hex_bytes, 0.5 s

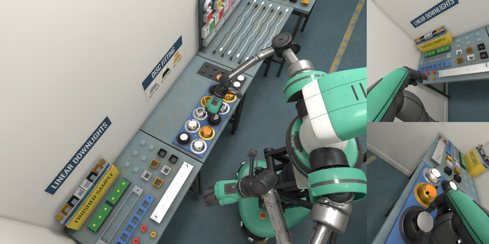R 95 1266 752, -1 100 -1, -58 -1 -81, 23, tips 15 21 124, 15 74 125, 7 43 71, -10 41 64, -21 39 58. L 80 932 229, 0 100 0, 100 0 -2, 96, tips 15 12 123, 21 -106 124, 4 -106 125, -13 -107 122, -28 -104 102. Base. Camera 1318, -6 87 49, 100 7 0

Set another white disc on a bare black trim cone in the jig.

800800800800800800B597F57BF8017FF831801800800800800800800800800800800800800800800800000800800800800800800800800800800800800800800800800800800
